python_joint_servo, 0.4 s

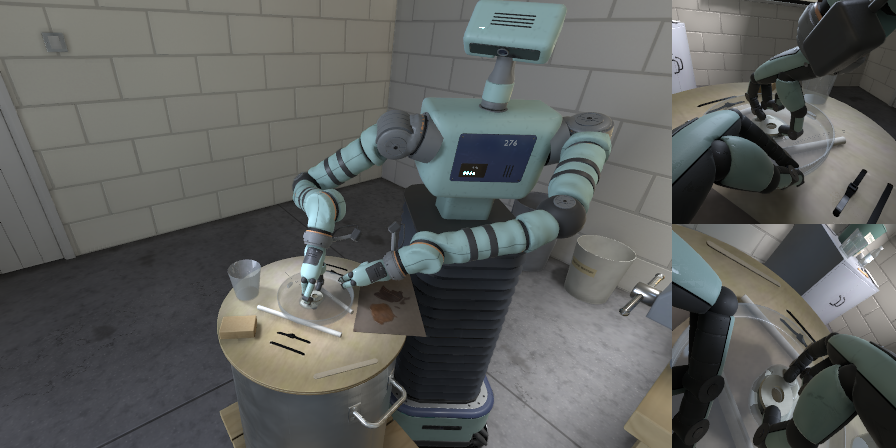R joints -13 51 17 131 62 -92 65, 359 -437 864, 0 0 -100, 94 -34 0, 18, tips 14 18 91, 14 59 92, 5 38 54. L joints 83 -12 -85 58 88 -20 58, 307 -368 877, -55 -53 -64, -69 72 0, 0, tips 13 -35 105, 14 -46 106, 6 -37 58. Torso joints 237. Camera 962 -388 1387, -87 0 -48, -2 100 2
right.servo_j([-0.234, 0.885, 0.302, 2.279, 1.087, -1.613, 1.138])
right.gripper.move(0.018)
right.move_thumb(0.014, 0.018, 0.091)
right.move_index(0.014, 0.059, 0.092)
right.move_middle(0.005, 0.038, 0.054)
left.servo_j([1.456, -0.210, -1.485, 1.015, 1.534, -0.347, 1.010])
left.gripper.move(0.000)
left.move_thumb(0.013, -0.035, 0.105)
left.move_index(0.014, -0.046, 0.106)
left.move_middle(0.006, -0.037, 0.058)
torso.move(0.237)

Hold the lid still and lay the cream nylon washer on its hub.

right.servo_j([-0.234, 0.884, 0.302, 2.277, 1.085, -1.611, 1.137])
right.gripper.move(0.023)
right.move_thumb(0.014, 0.014, 0.091)
right.move_index(0.014, 0.064, 0.092)
right.move_middle(0.005, 0.037, 0.055)
left.servo_j([1.455, -0.210, -1.484, 1.015, 1.536, -0.347, 1.008])
left.move_thumb(0.014, -0.042, 0.103)
left.move_index(0.015, -0.040, 0.104)
